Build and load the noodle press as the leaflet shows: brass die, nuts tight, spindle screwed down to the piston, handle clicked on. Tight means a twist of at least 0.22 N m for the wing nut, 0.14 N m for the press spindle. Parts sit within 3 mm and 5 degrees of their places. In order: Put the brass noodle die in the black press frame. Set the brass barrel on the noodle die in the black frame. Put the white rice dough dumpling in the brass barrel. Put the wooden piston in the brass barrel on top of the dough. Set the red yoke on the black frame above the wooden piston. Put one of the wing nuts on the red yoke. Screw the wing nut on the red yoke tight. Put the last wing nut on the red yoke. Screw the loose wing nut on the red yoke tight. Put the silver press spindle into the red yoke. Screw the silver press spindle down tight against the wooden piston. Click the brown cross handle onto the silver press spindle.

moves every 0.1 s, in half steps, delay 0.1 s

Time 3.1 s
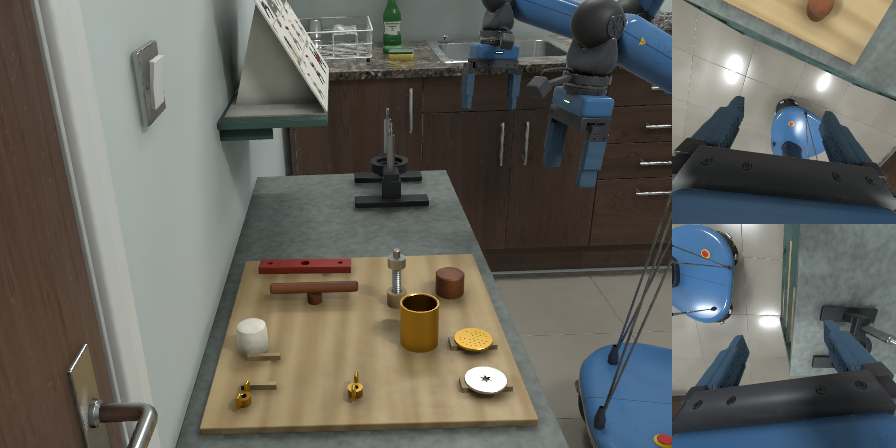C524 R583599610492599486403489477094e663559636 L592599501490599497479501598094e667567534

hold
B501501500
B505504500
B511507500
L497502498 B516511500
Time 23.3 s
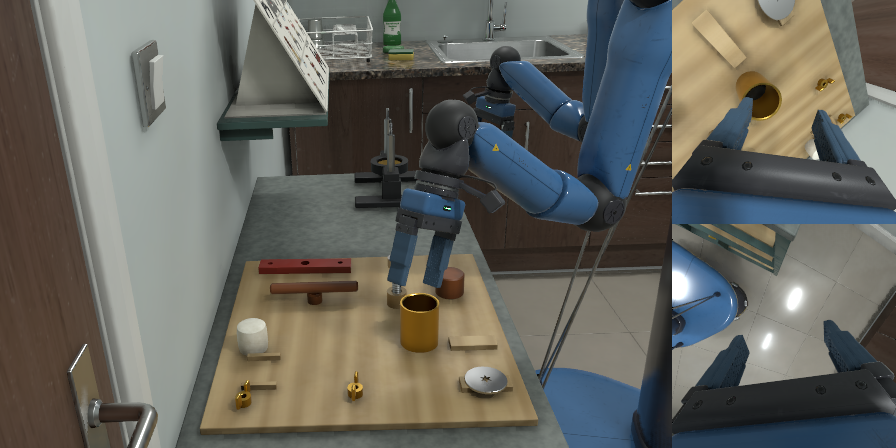C524 R597645678485599502443490581094e647615614 L528625463475591468427460444076e606613507

L500500500473598465500
L500500500474598467500
L500500500474596467500
L502500501472594466500
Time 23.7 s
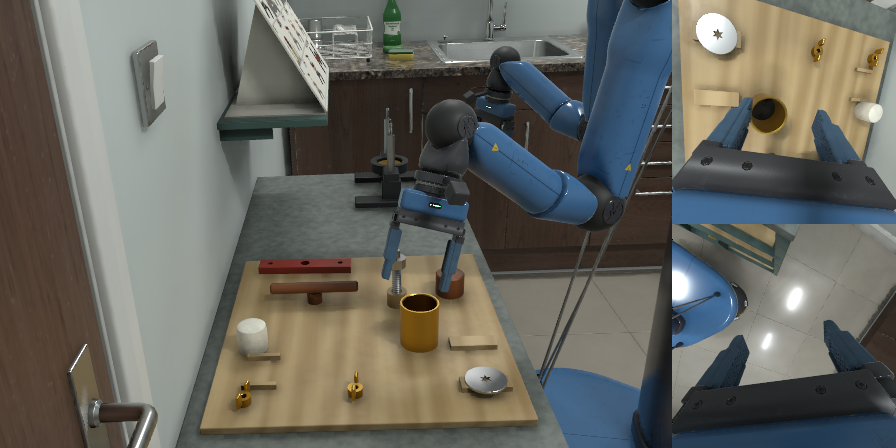C524 R597645678485599502443490581094e647615614 L528625463474591468404479517076e606613507

L500500500480568476500
L500500500492528490500
hold
L500498500500500500500
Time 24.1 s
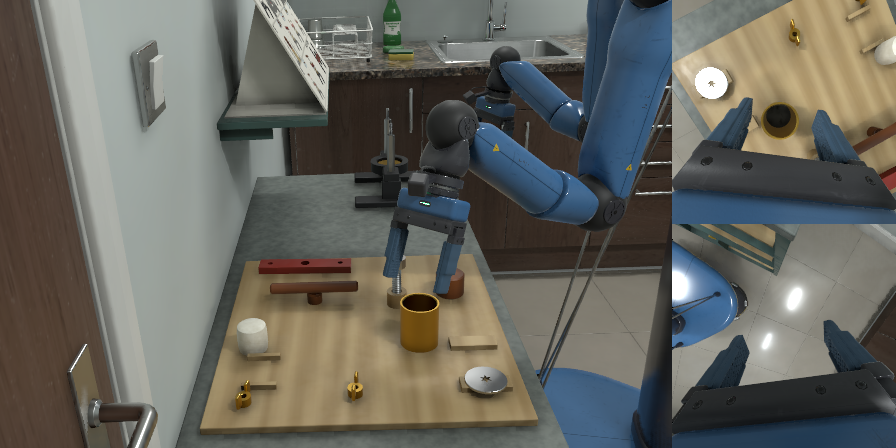C524 R597645678485599502443490581094e647615614 L528625464474591468421500562076e607613507

hold
hold
L502512501
L503528502
L503540502
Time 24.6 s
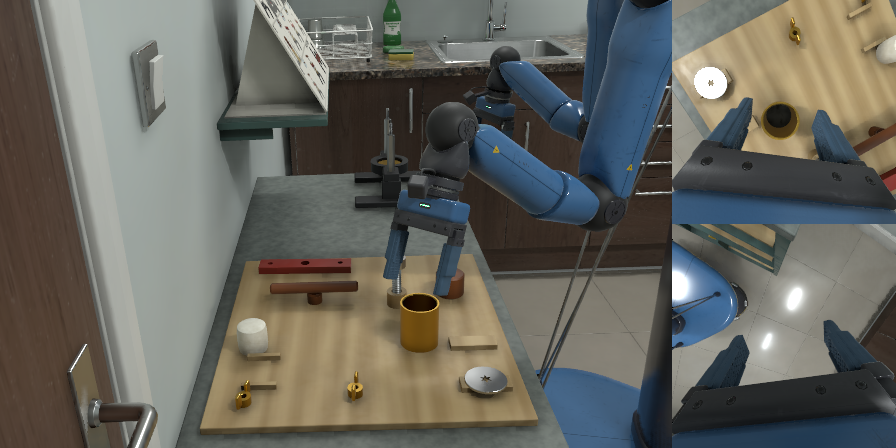C524 R597645678485599502443490581094e647615614 L528627464474591468421500562076e607613507

L502546501
L502544501
L502534501
L502518501
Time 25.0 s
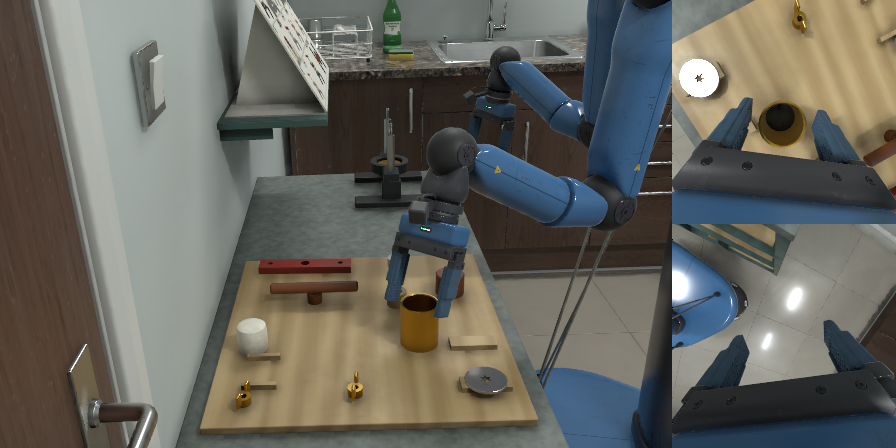C524 R597645678485599502443490581094e647615614 L528636464475591468421500562076e612614509

L500506500
hold
L500498500500500500474
L500498500
hold
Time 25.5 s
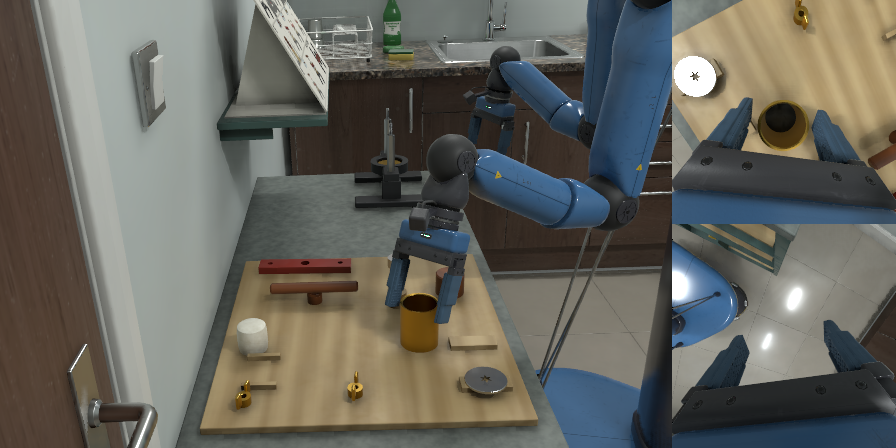C524 R597645678485599502443490581094e647615614 L528638464475591468421500562076e613614509

hold
hold
L500500500
hold
L500486500
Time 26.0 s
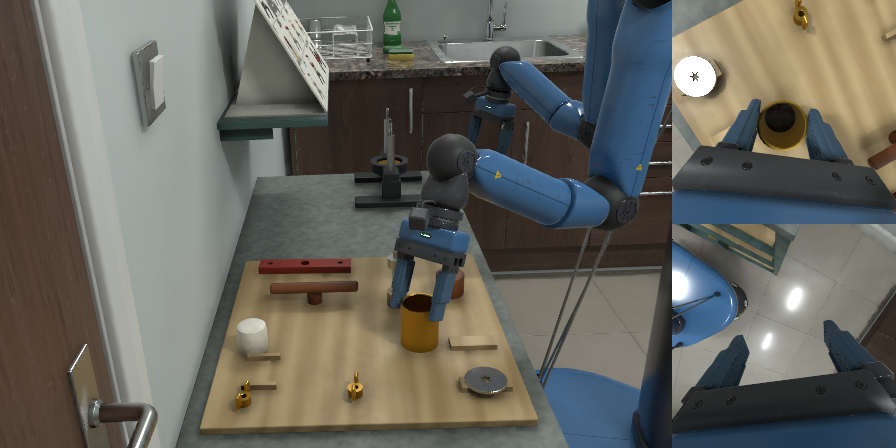C524 R597645678485599502443490581094e647615614 L528638464475591468421500562057e613614509

L500464500500500500490
L500448500
L500442500
L500456500
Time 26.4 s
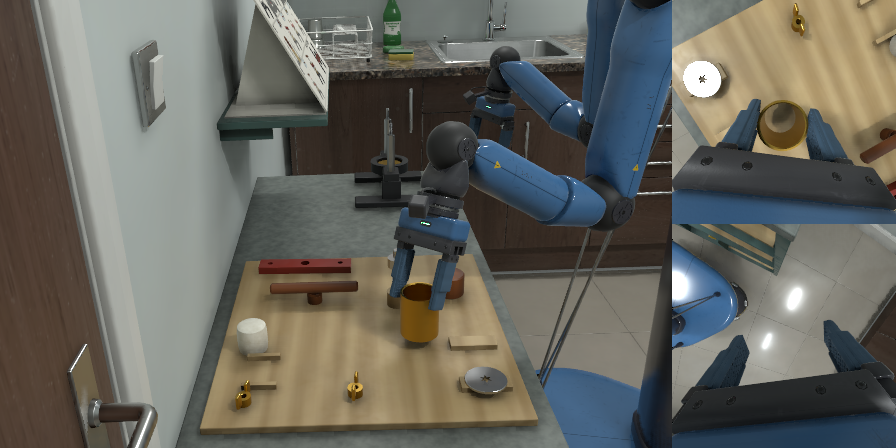C524 R597645678485599502443490581094e647615614 L528632464475591468421500562057e610614508

L502480501
hold
hold
hold
hold
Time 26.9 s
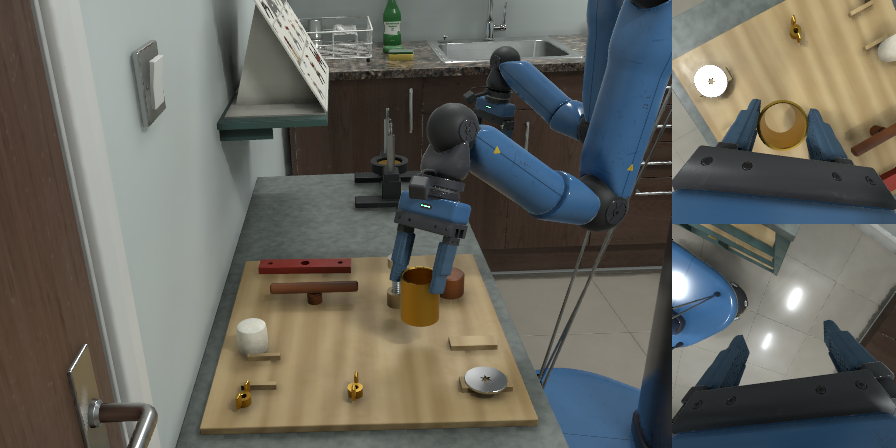C524 R597645678485599502443490581094e647615614 L528626464475591468421500562057e608613507

L499470504498506503500
L499442512497512505500
L499430529494518508500
L501432552492524509500
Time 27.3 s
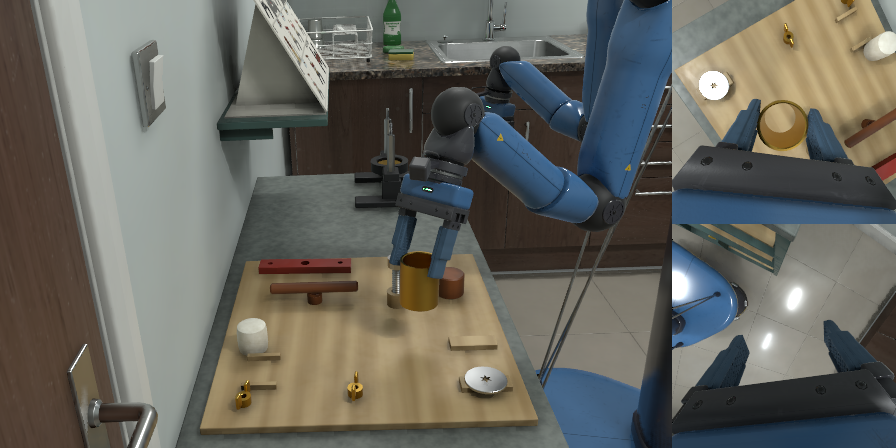C524 R597645678485599502443490581094e647615614 L528618466470590468425499566057e607613507

L500446580489526509500
L499462599489526509500
L495476609490524508500
L491484611494522505500
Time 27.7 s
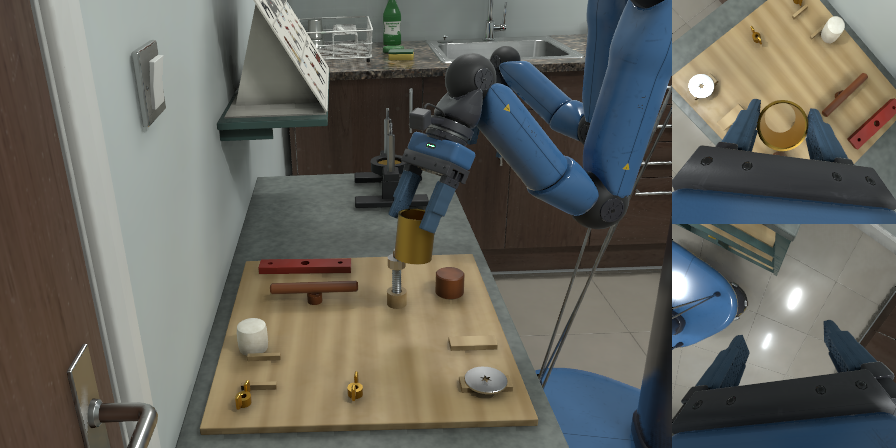C524 R597645678485599502443490581094e647615614 L528608484458585467440501580057e609614511

L486488612497520505500
L483488612498520506500
L479484612500520507500
L476482612501520506500
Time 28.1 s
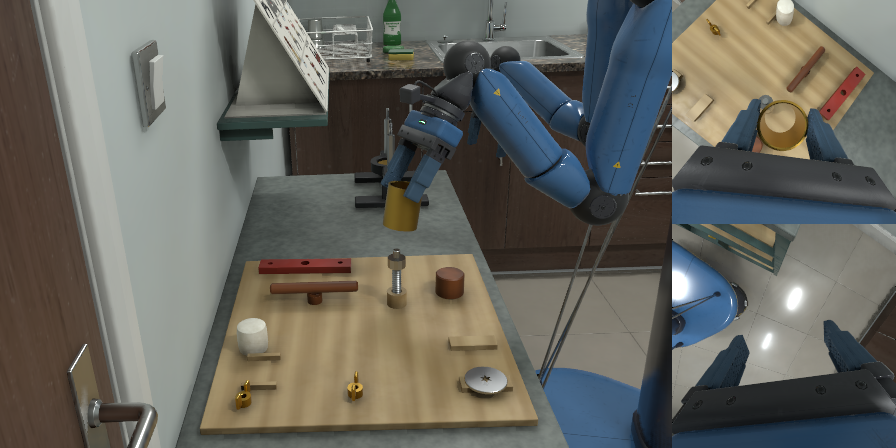C524 R597645678485599502443490581094e647615614 L525605509450582472452501588057e611614515

L473480613501520506500
L471478612503518507500
L472476610505518506500
L474476611505518503500
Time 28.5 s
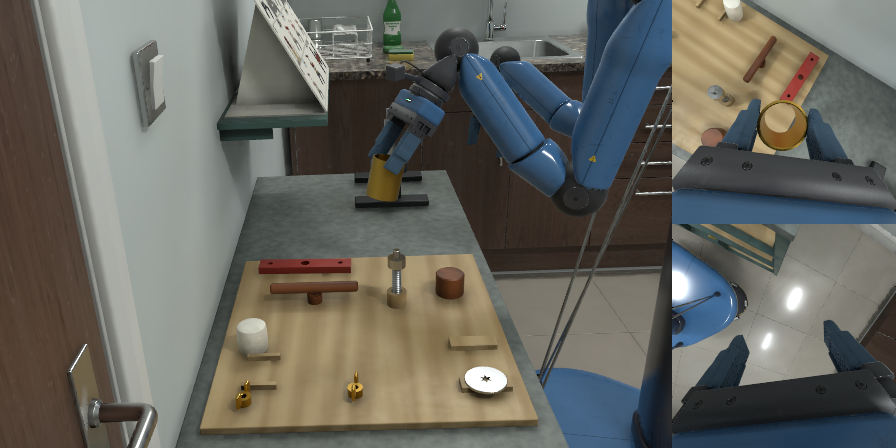C524 R597645678485599502443490581094e647615614 L519601533443579480465498594057e605612521

L476474612505518503500
L477472611504516505500
L481472611503514502500
L484472611502514501500
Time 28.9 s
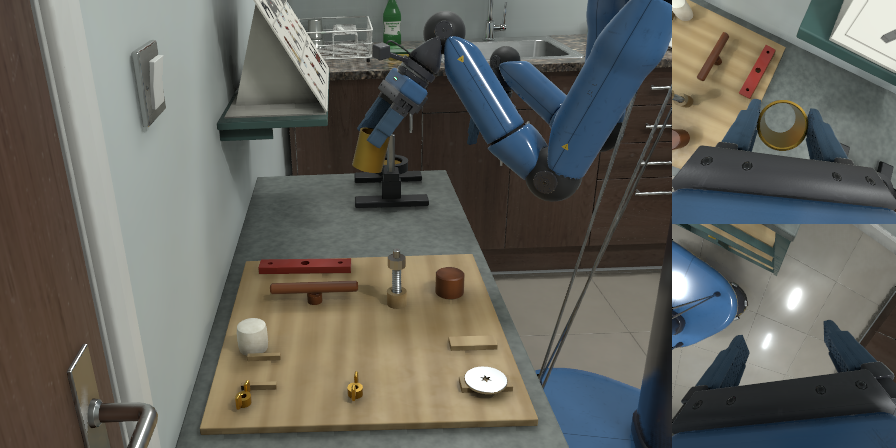C524 R597645678485599502443490581094e647615614 L514596557439578490477495597057e596609531

L486472612502514501500
L490472612503512499500
L496474611502512497500
L500478612501512496500
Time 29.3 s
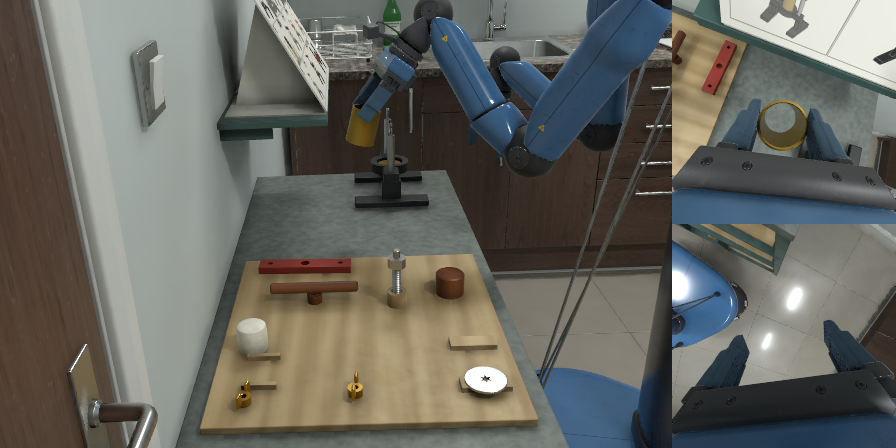C524 R597645678485599502443490581094e647615614 L512590582439579496486494599057e589602544

L502486613501512496500
L507492612500512493500
L516504611498512492500
L521518607498512489500
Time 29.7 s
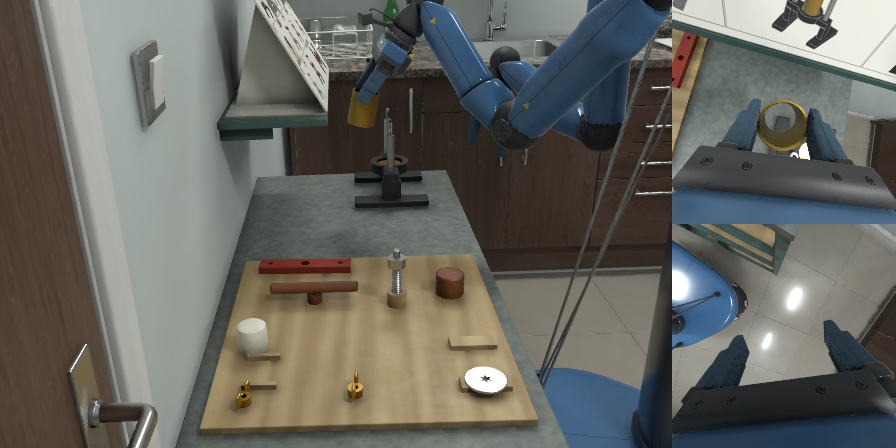C524 R597645678485599502443490581094e647615614 L513588606443582501495495600057e586594557

L529540598498512489500
L536558586497512486500
L541574567496512485500
L542580548497510486500
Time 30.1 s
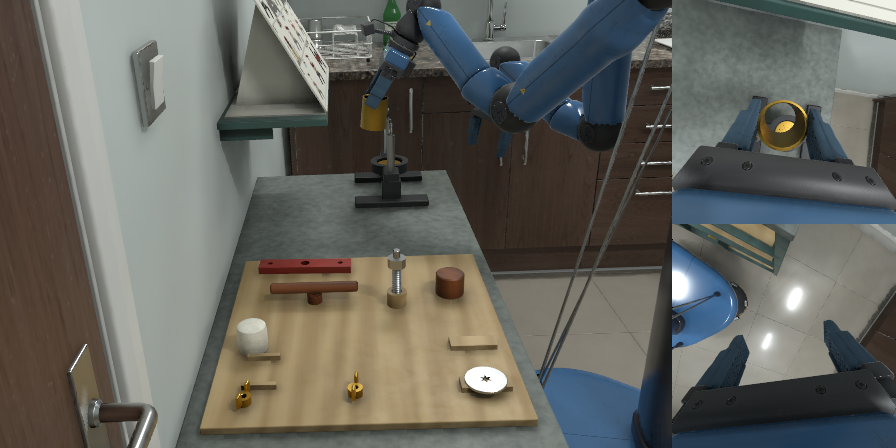C524 R597645678485599502443490581094e647615614 L520599627451587503504498600057e587588567

L534574528498508489500
L526556515498506492500
L515536506499504494500
L509518501
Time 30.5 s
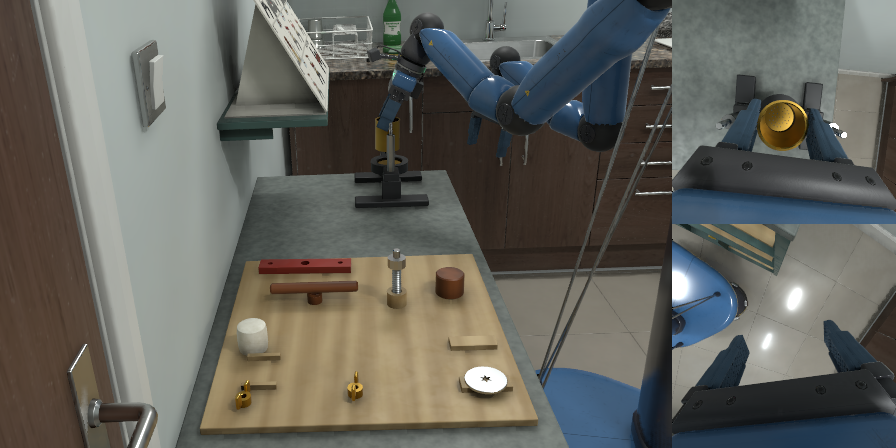C524 R597645678485599502443490581094e647615614 L527613633458591504509500600057e590589567

L504506501
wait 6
L501496498
hold
hold
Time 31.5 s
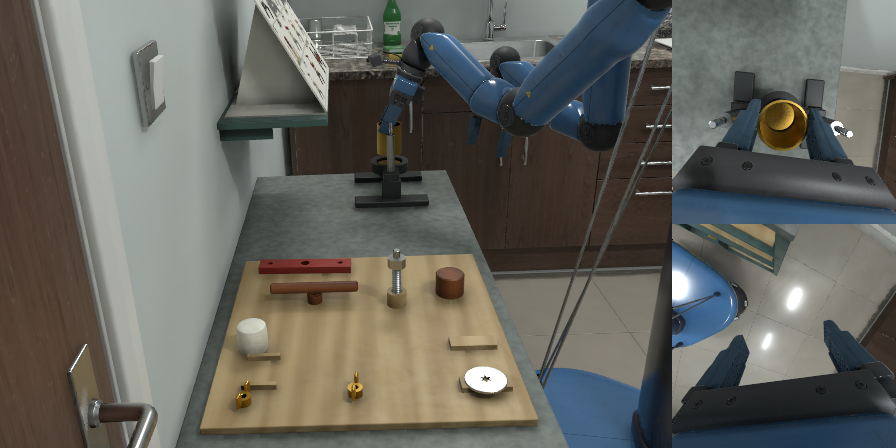C524 R597645678485599502443490581094e647615614 L527615633458591504509500600057e591590567

hold
L500514500
L500532500
L501532498
L503522499
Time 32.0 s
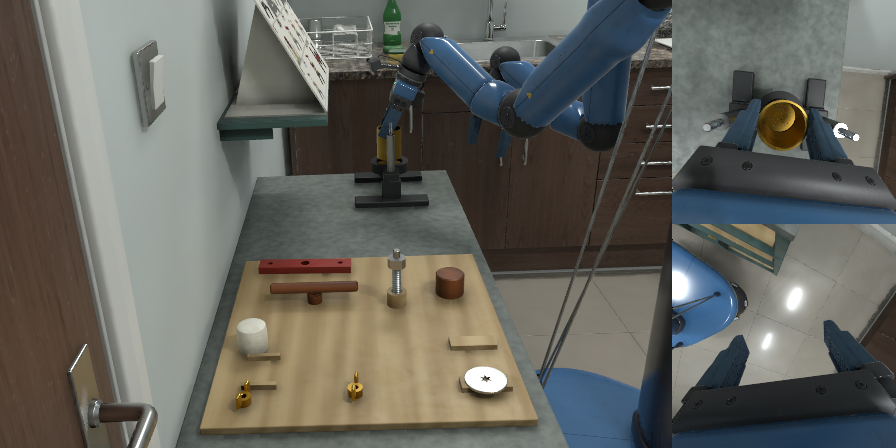C524 R597645678485599502443490581094e647615614 L527619633459591504509500600057e591591566

L503510499
hold
L500498500
hold
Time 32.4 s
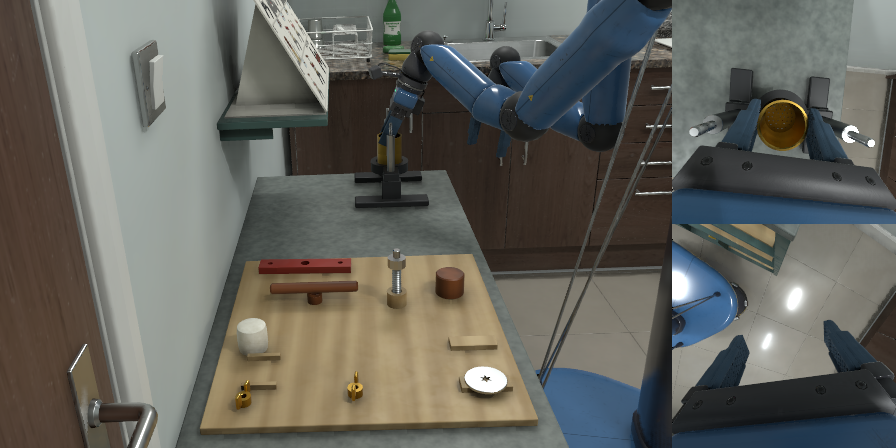C524 R597645678485599502443490581094e647615614 L527622633459591504509500600057e592592565

L500500500500500500514
L500500500500500500511
hold
hold
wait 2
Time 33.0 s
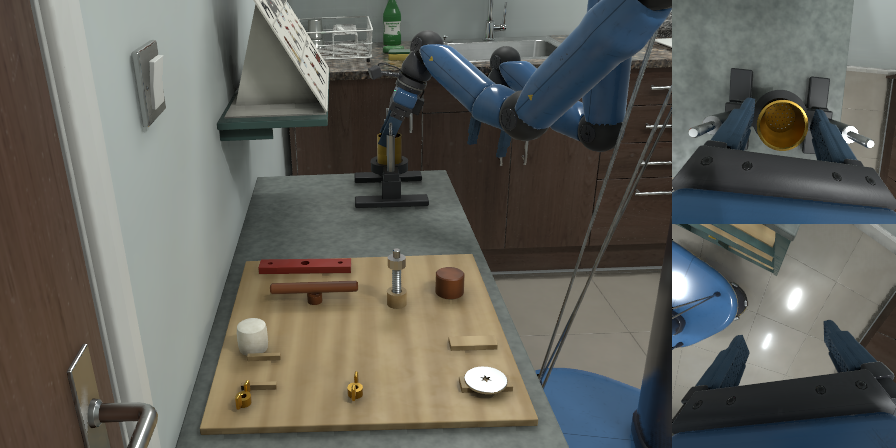C524 R597645678485599502443490581094e647615614 L527622633459591504509500600068e591591565

L501496498
L501476498
L500452500
L495426497501494503500
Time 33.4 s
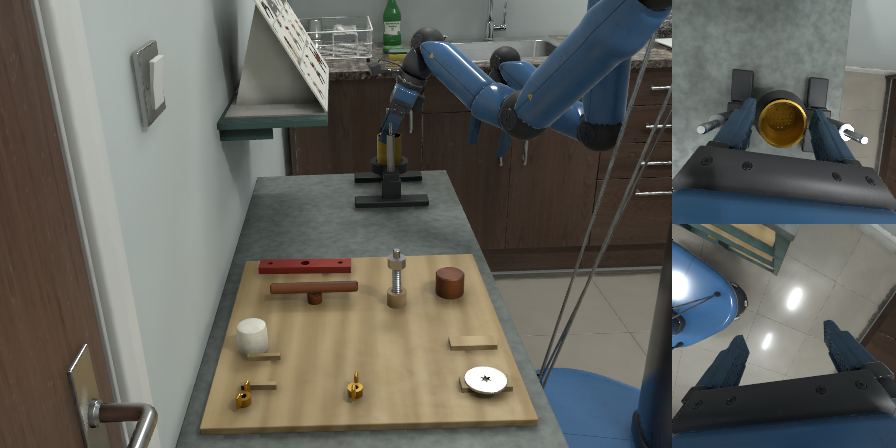C524 R597645678485599502443490581094e647615614 L527619633459591504509500600068e591591565

L491410489502488504500
L482412473504484505500
L472426456505482506500
L461450434505480506500
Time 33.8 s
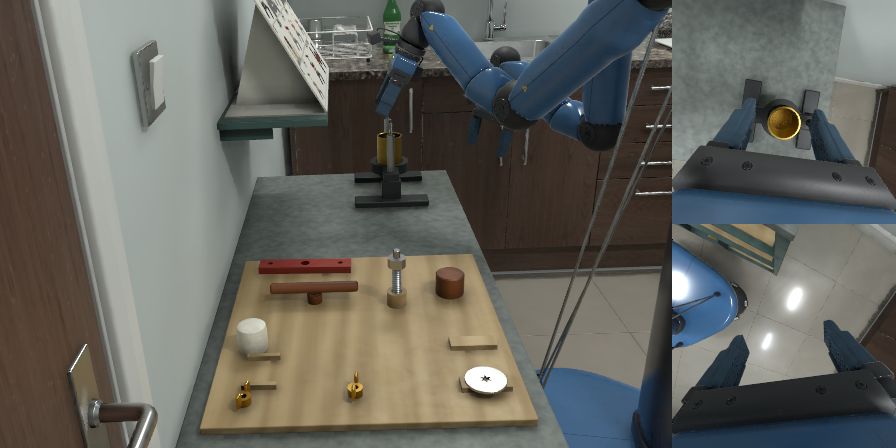C524 R597645678485599502443490581094e647615614 L524600629455589503500497600068e589587568

L454472415505478506500
L454494405504478505500
L457510400504480505494
L463518396502480504500
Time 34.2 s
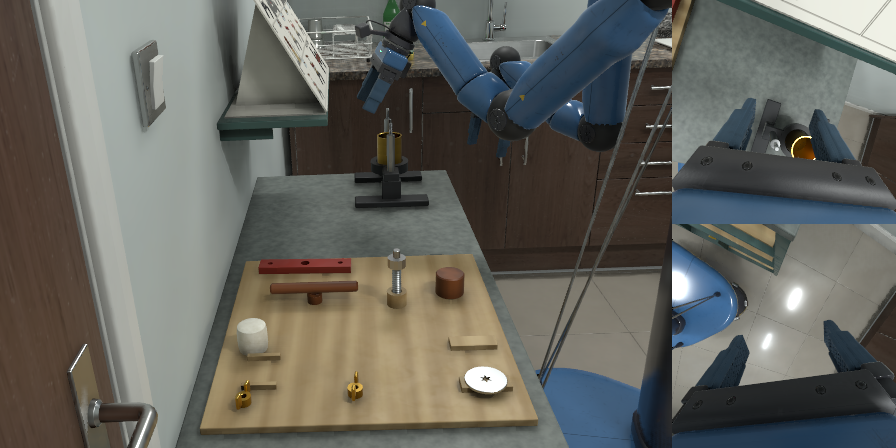C524 R597645678485599502443490581094e647615614 L515596610451587499484493599068e585590562

L468522395501482503500
L475524395501484503504
L482524393501484503500
L488522392499486502500
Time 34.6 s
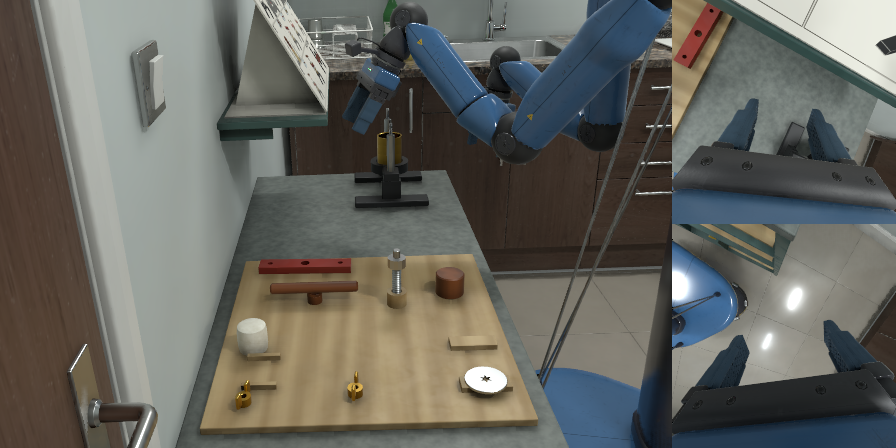C524 R597645678485599502443490581094e647615614 L508601587450586494472491596062e584598549

L490522391497486501500
L490522391497486501500
L493522391496488502500
L493522391496488502500
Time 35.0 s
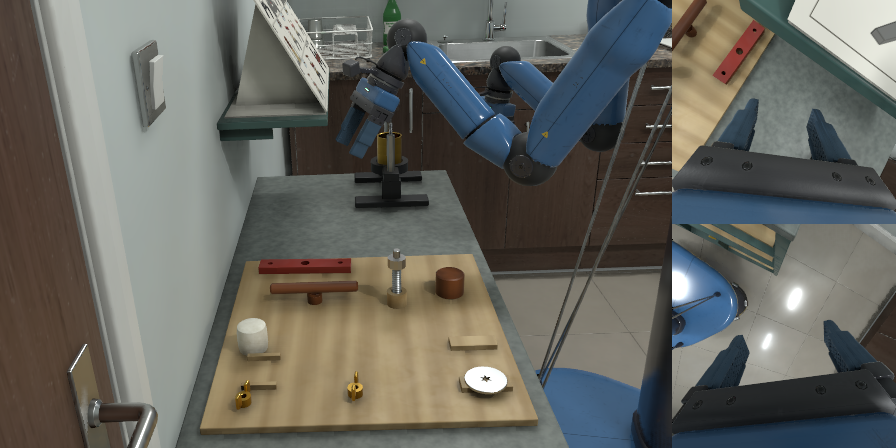C524 R597645678485599502443490581094e647615614 L505606563450586488462491592062e587604537

L490522391497488501500
L488522392496488499500
L485522392496490499500
L478522395498490499500
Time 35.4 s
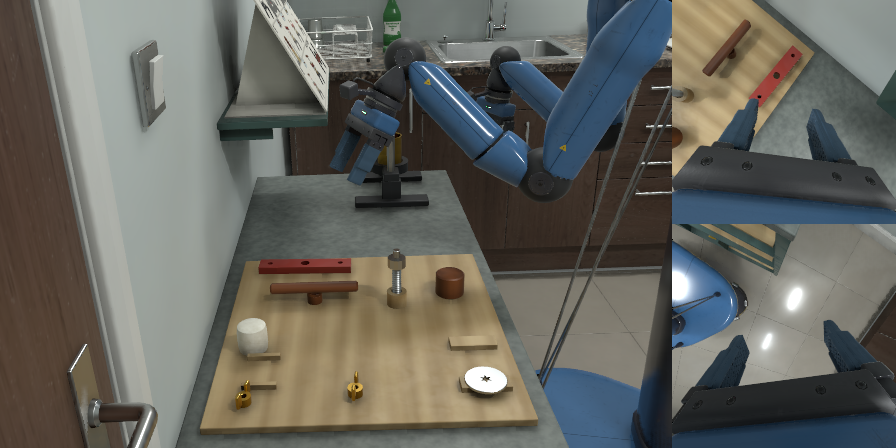C524 R597645678485599502443490581094e647615614 L503611539451585481455493589062e591608527

L474522397498490499500
L466522398497490498500
L460522399497490498500
L455522403499490497500
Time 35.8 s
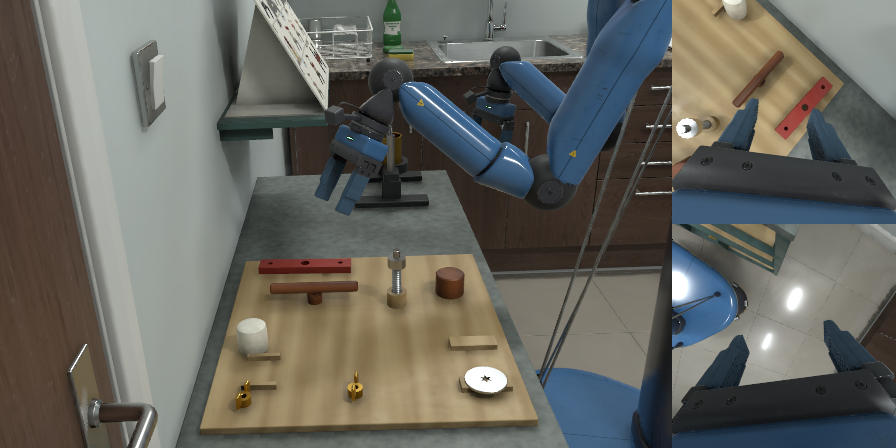C524 R597645678485599502443490581094e647615614 L496616516454586477448495585062e590608519

L450524407499492497500
L445522408499492497500
L443522410499492497500
L442522411499492497500
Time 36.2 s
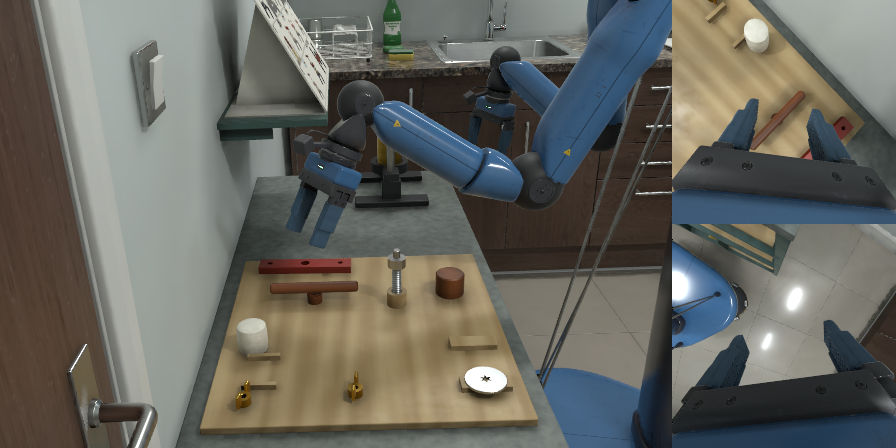C524 R597645678485599502443490581094e647615614 L485621495458587474443497582062e583605513

L441524413499492497500
L441522413499492497500
L443522414498494499500
L452520423498494499500
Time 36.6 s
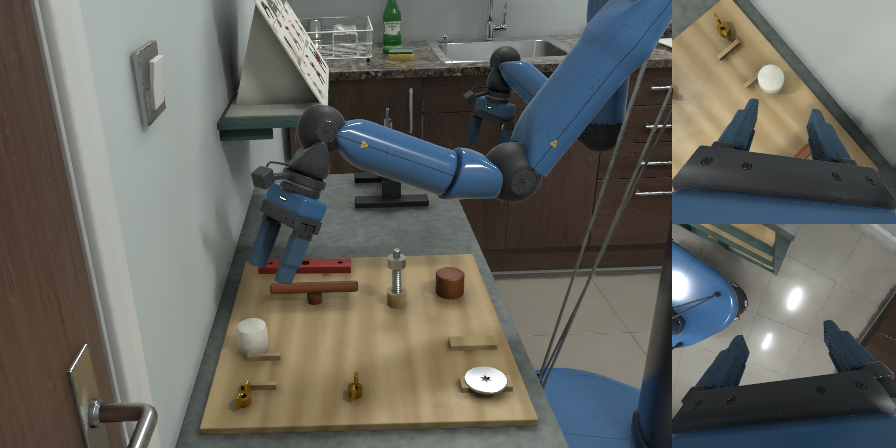C524 R597645678485599502443490581094e647615614 L472627475462588472438499578062e571598505

L461516437498496499500
L474508460498498499500
L488502479
L495500494
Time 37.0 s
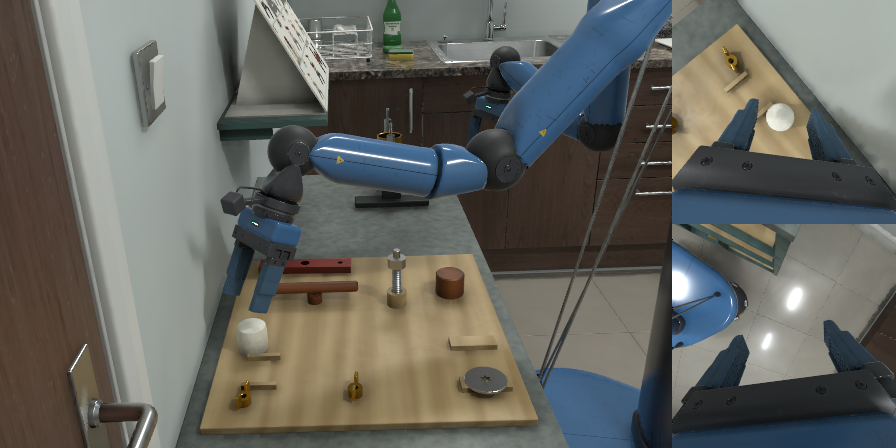C524 R597645678485599502443490581094e647615614 L465630463465589470436500577062e563590499

hold
L499498502
hold
L500500500500498500500
L500500500
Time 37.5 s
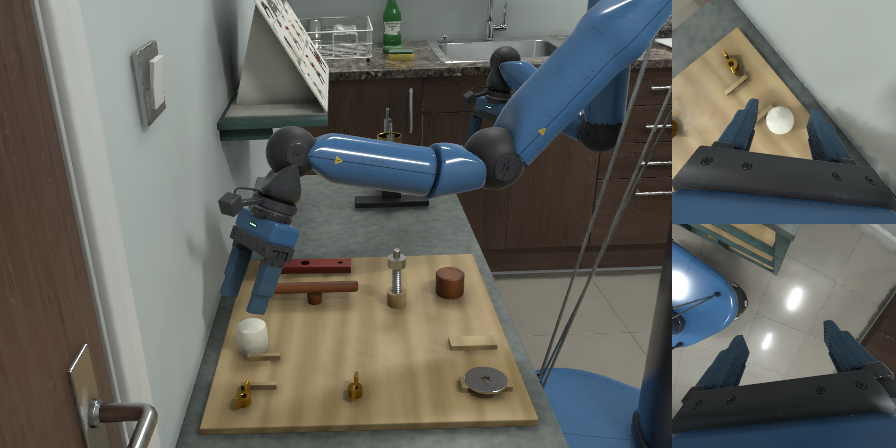C524 R597645678485599502443490581094e647615614 L464630463464588470436500576062e562590499

L500506500
L500522500
L502536501
L502544501
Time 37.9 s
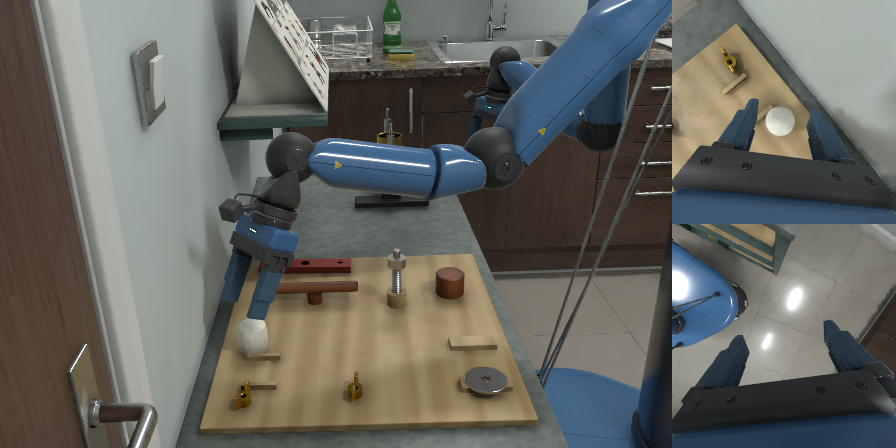C524 R597645678485599502443490581094e647615614 L464634463465588469435500576062e562590499

L500542500
L500532500
L500518500
hold
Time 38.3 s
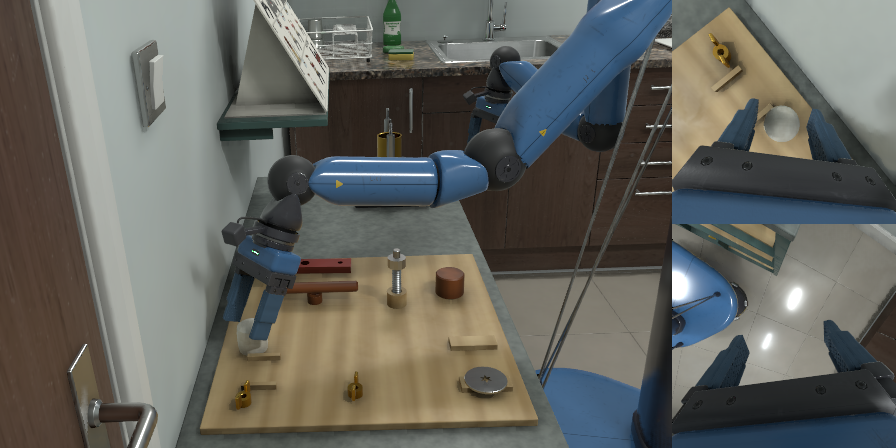C524 R597645678485599502443490581094e647615614 L464642463465588469435500576062e563590499

L500500500
L500500500499500502474
hold
hold
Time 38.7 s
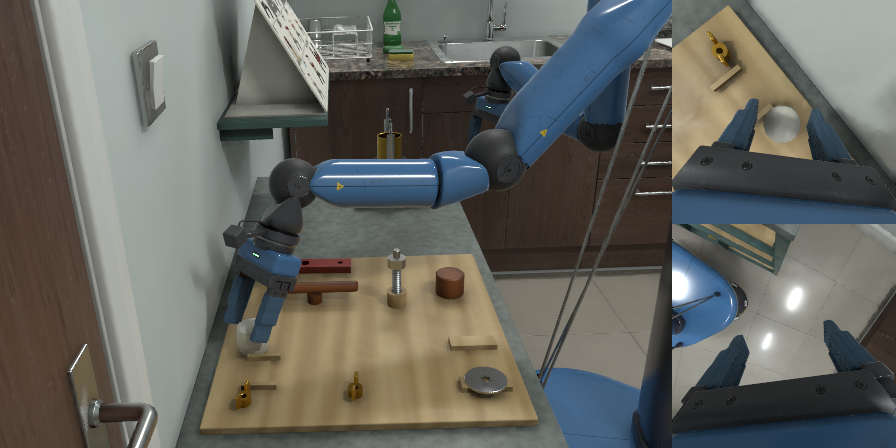C524 R597645678485599502443490581094e647615614 L464642463464588469435500576062e563591499

hold
hold
hold
L500496500
L500478500
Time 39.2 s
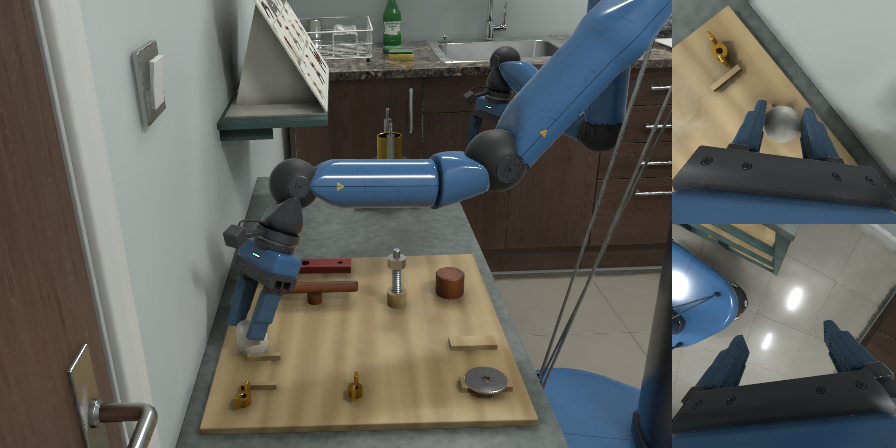C524 R597645678485599502443490581094e647615614 L464642463464588469435500576044e563591499

L500458500500500500490
L502448501
L502446501
L500466500
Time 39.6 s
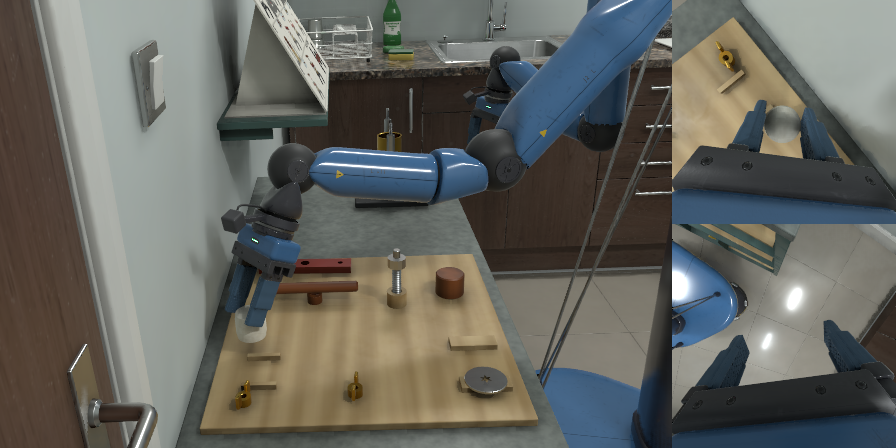C524 R597645678485599502443490581094e647615614 L464635463464588469435500576044e563591499

hold
hold
hold
hold
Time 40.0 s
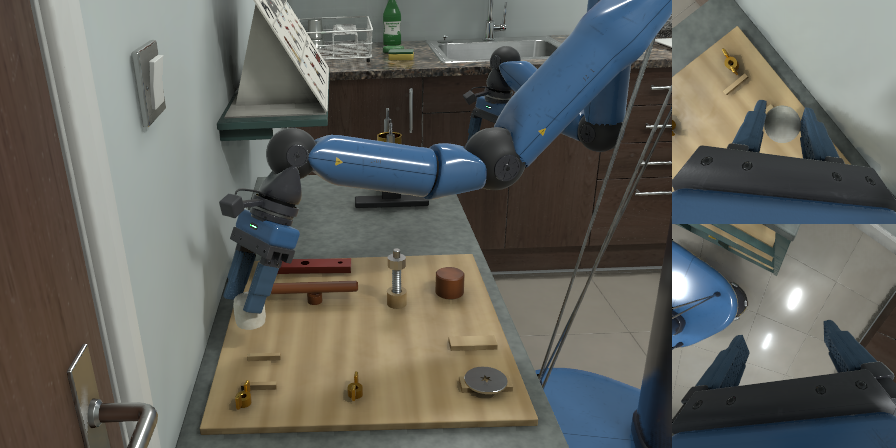C524 R597645678485599502443490581094e647615614 L464631463464588469435500576044e562590499

L508488510503508499500
L518480527503516499500
L536480554500522500500
L552482580500524500500
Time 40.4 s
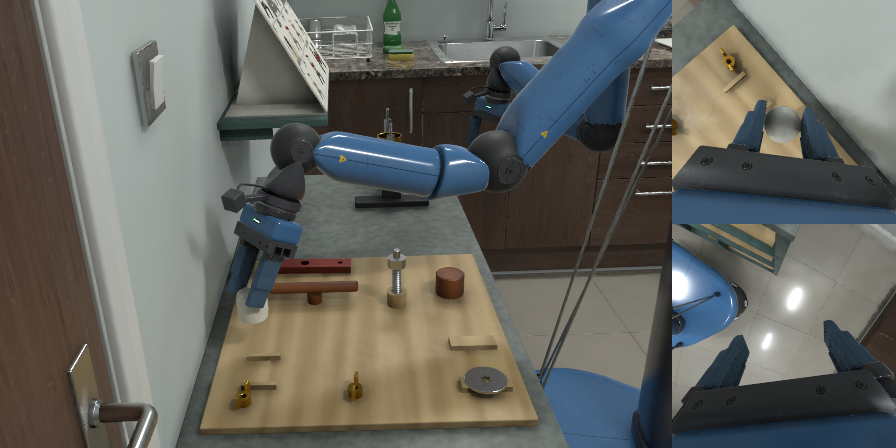C524 R597645678485599502443490581094e647615614 L466629465463588472440499580044e564592499

L558484592502522501500
L559484594502520501500
L558486596500518500500
L554486598501516498500
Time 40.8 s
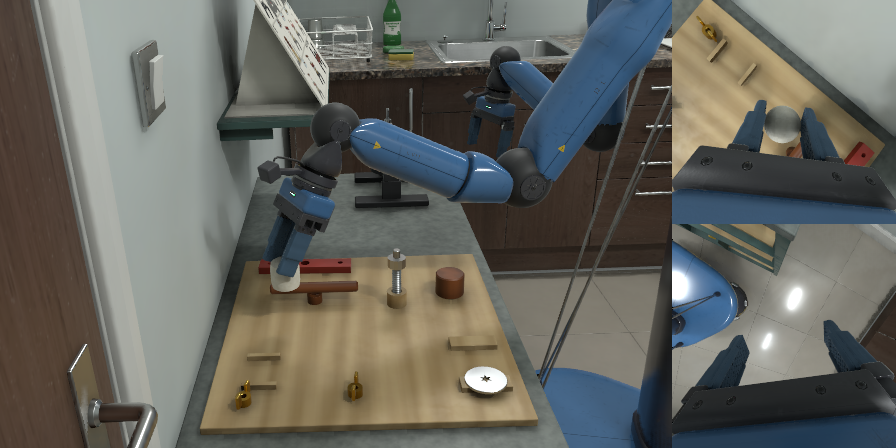C524 R597645678485599502443490581094e647615614 L478625484457588479454499589044e577602507

L551486599503516499500
L548484599502516501500
L545482604500516500500
L539482605501516498500
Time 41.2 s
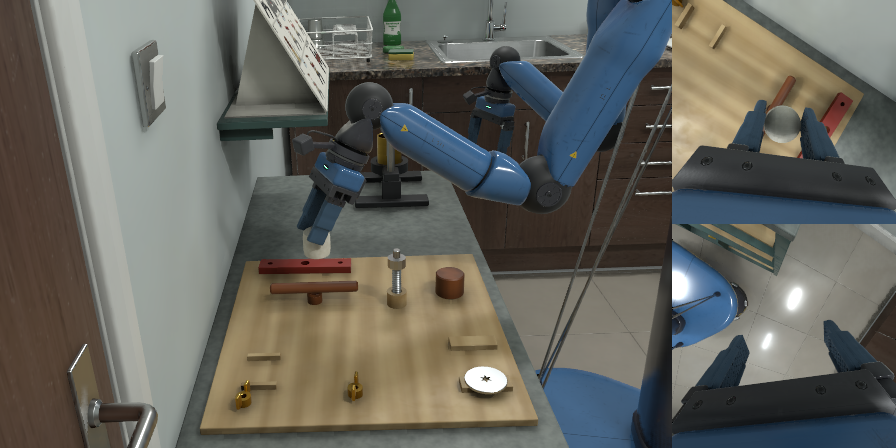C524 R597645678485599502443490581094e647615614 L489622505455588485465498594044e587607513

L534480606501516498500
L530478608501518498500
L524476609501518498500
L520476609501518498500
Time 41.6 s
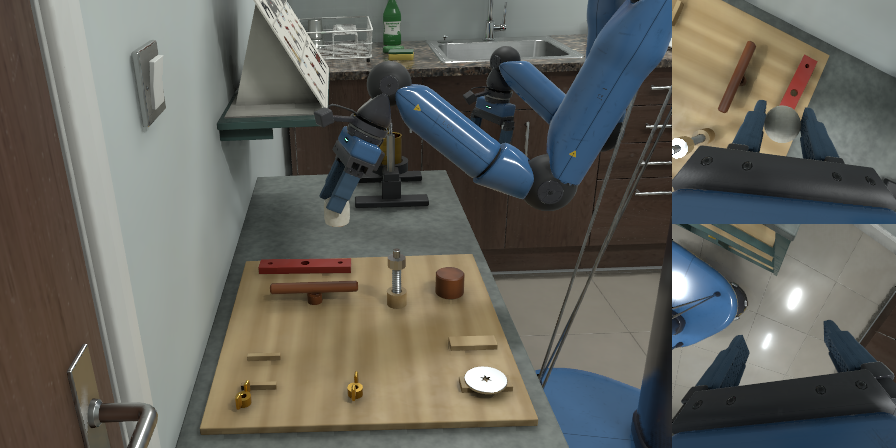C524 R597645678485599502443490581094e647615614 L497617529454588491477498597044e591608520

L517474609501518498500
L513474611501520498500
L511474610501520498500
L511476610501520498500
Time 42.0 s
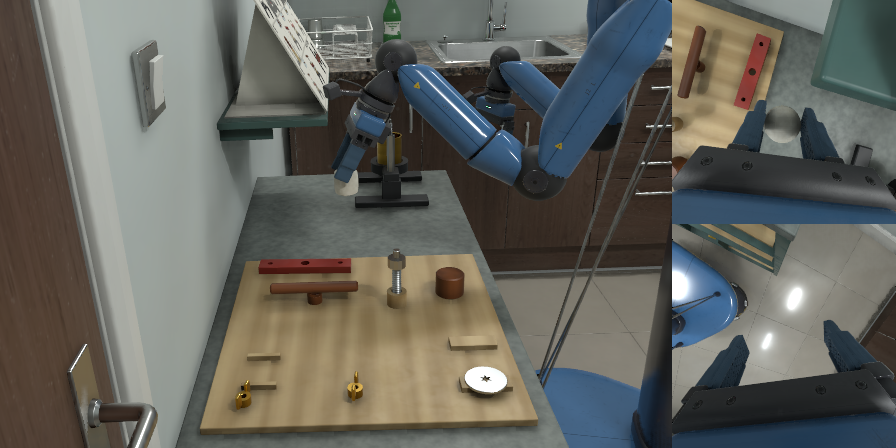C524 R597645678485599502443490581094e647615614 L501612553454589497491498600044e588606528

L511476610501520498500
L511476610500518500500
L513478611500518500500
L516480611502520501500
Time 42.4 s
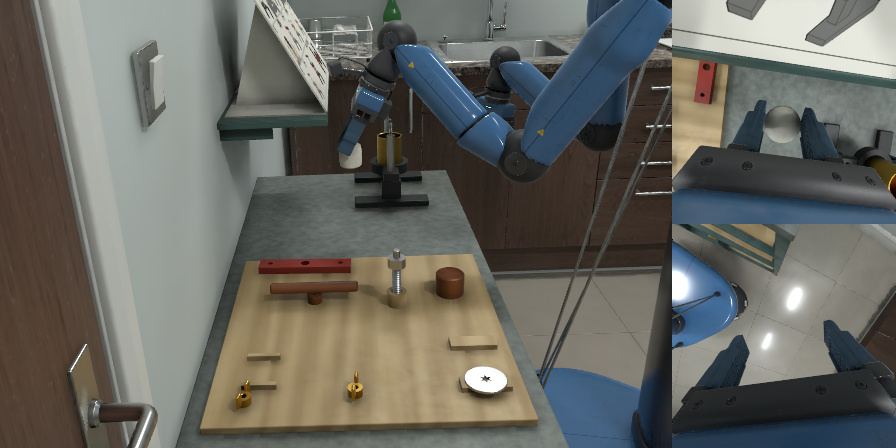C524 R597645678485599502443490581094e647615614 L504607577455589504506499600044e584602539

L520482609502520501500
L524484609502520501500
L530488608500522500500
L536492606500522500500
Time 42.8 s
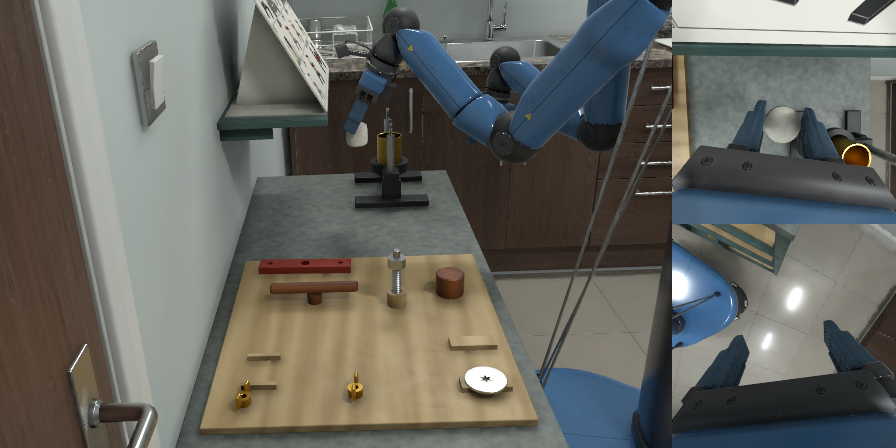C524 R597645678485599502443490581094e647615614 L508603601455589511521498598044e583596550

L543498603501522503500
L549502597501522503500
L555508582499522502500
L555512565500520500500
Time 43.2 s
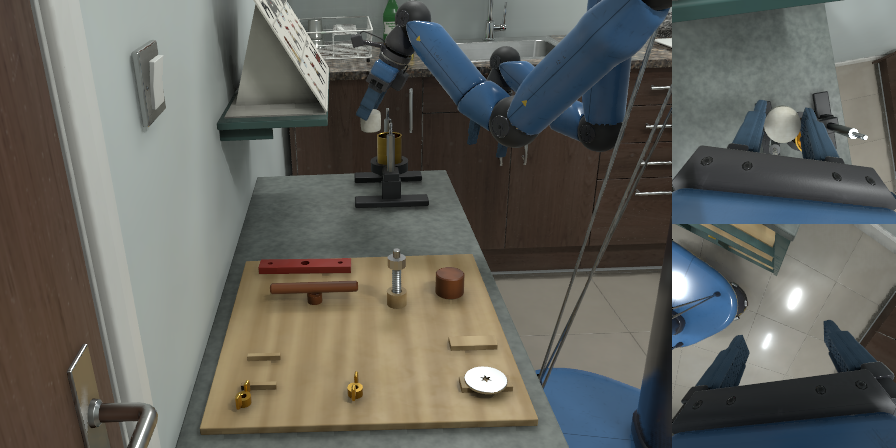C524 R597645678485599502443490581094e647615614 L518603624457588517537500593044e586592560

L542512541500514500500
L527508521500508500500
L514504507500504500500
hold
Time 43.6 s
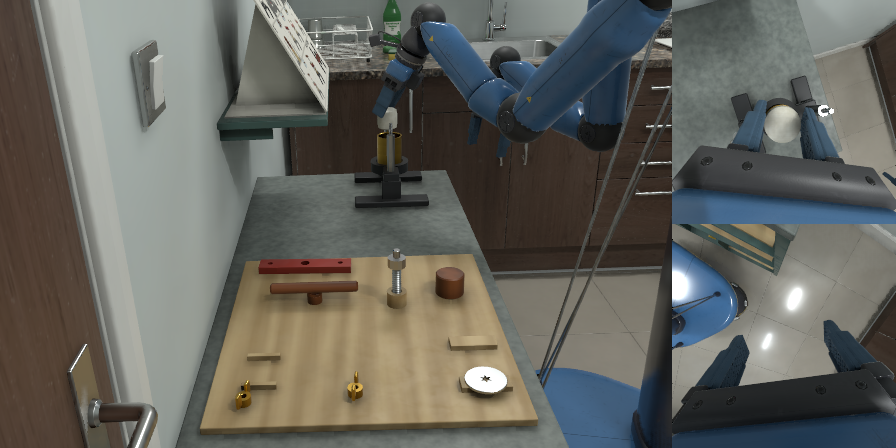C524 R597645678485599502443490581094e647615614 L527605634459588521547500588044e590592563

hold
L498512499
L499526497
L499530497
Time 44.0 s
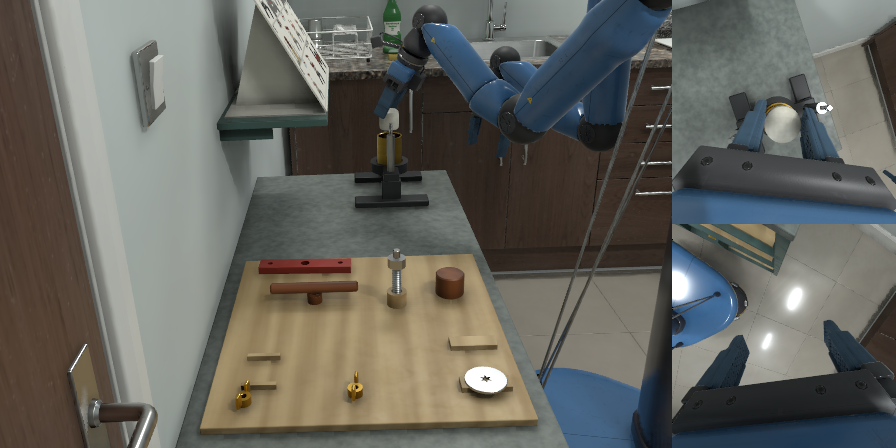C524 R597645678485599502443490581094e647615614 L527606634459588522547500588044e590593563

L501526498
L501524498
L500522500
L500520500
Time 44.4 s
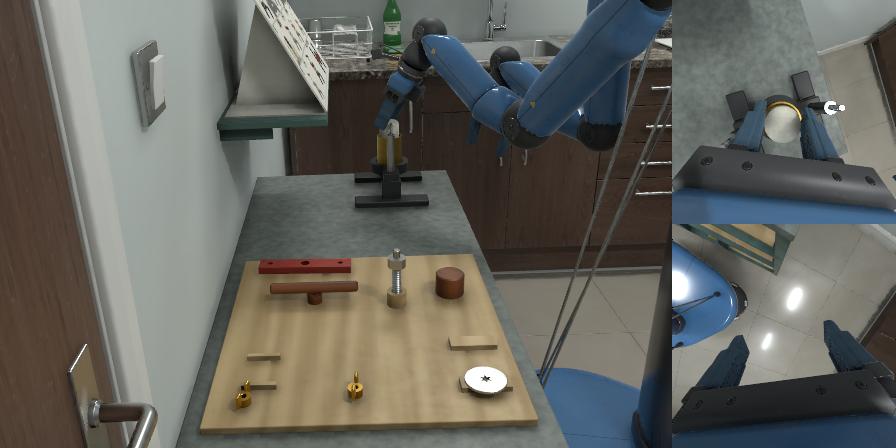C524 R597645678485599502443490581094e647615614 L527613634459588522547500588044e592595561

L500518500
L500510500
hold
hold
